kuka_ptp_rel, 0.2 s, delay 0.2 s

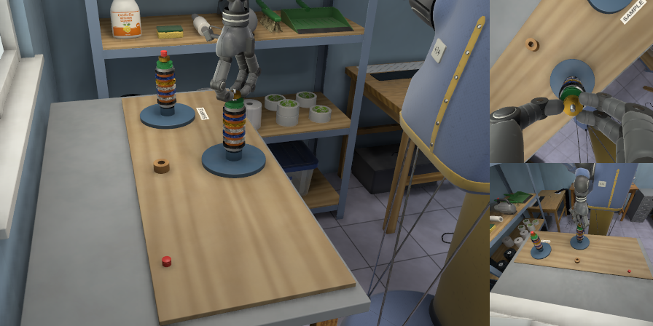R joints 128 33 -120 125 -66 21 -51, 615 -132 197, 0 1 -100, -65 -76 -1, 20, tips 0 -23 158, 15 20 160, -15 19 160. Torso joints 626. Base. Camera 732 974 668, -11 -85 -51, -99 12 2

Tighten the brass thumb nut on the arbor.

PTP_REL {A1 -0.85, A2 0.42, A3 1.05, A4 0.08, A5 -1.07, A6 -0.40, A7 20.55}
GRIP(5.1)
